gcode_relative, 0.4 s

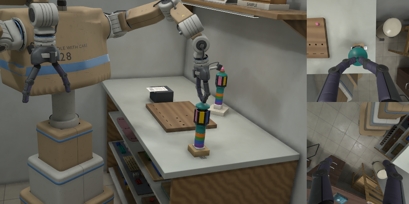R 313 -265 353, 0 0 -100, 0 100 0, 126, tips 0 -74 146, 0 74 147. L 501 327 247, 6 17 -98, 86 -50 -3, 1, tips 0 8 145, 0 -10 146. Base. Camera 1217 -825 701, -61 72 -34, 75 66 5

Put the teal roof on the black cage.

T1 G91 G1 X-0.3 Y-0.1 Z0.1
T2 G91 G1 X0.2 Y0.9 Z-2.9 A0.0 B0.0 C0.0 S0.0
